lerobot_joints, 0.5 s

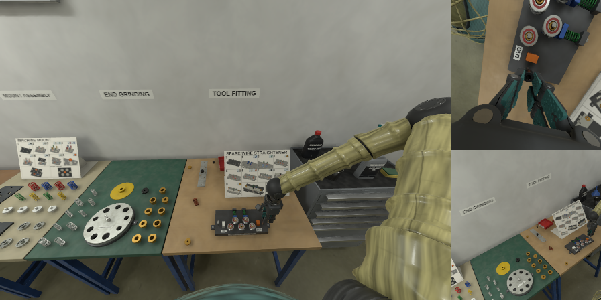R joints 129 57 12 132 -105 -45 -8, 480 -362 959, 0 0 -100, 97 -25 0, 17. Torso joints 833. Base. Head -17 36. Camera 134 -27 1698, 78 -24 -58, -29 -96 0
{"j1.pos": 129.4, "j2.pos": 57.4, "j3.pos": 12.4, "j4.pos": 132.4, "j5.pos": -104.7, "j6.pos": -45.2, "j7.pos": -8.4, "grip.pos": 15, "t1.pos": 832.9, "forward.pos": 0.0, "left.pos": 0.0, "turn_left.pos": 0.0, "pan.pos": -17.1, "tilt.pos": 35.6}

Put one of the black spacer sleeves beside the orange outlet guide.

{"j1.pos": 127.2, "j2.pos": 57.2, "j3.pos": 13.2, "j4.pos": 131.7, "j5.pos": -106.1, "j6.pos": -44.7, "j7.pos": -7.5, "grip.pos": 7, "t1.pos": 832.7, "forward.pos": -0.2, "left.pos": 0.0, "turn_left.pos": 0.0, "pan.pos": -17.0, "tilt.pos": 35.6}
